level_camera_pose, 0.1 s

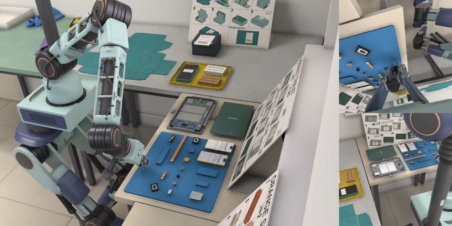R -152 819 919, 20 81 55, -94 0 35, 12. Base. Camera 1642, -4 57 82, 100 8 0
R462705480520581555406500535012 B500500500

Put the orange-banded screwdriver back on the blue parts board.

R462705480517587546406500535010
